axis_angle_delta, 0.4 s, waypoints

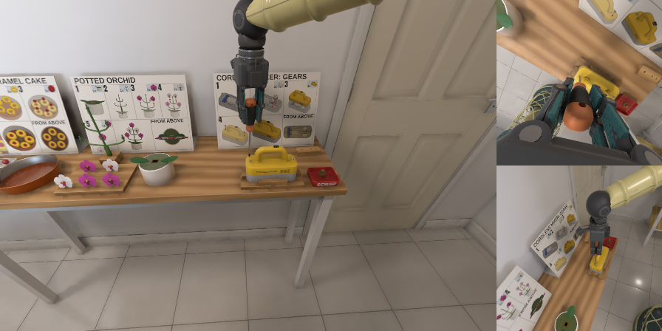R 720 100 250, 0 1 -100, 45 -89 -1, 30. Camera 136 13 515, 78 12 -61, 16 -99 0

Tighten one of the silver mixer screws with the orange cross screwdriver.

position: -0.1 -0.2 0.0; rotation: 0.00 -0.01 1.00 53.8; gripper: 2.1
